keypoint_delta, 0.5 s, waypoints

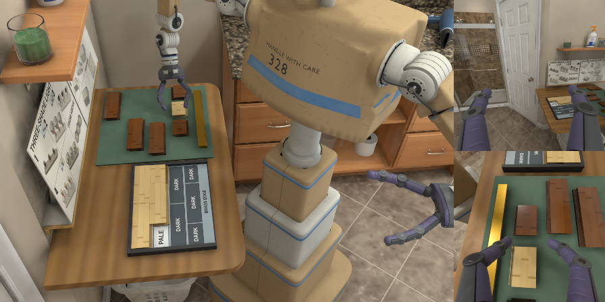R -174 1049 1286, 11 85 -52, -99 6 -11, 59, tips 0 -38 146, 0 38 147. L 294 652 516, -100 7 2, 2 -2 100, 126, tips 0 75 146, 0 -74 147. Base. Camera 1119, 1 71 71, 100 -1 0

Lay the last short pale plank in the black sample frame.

R504517554504499501495499500t500500500i500500500 L500500501
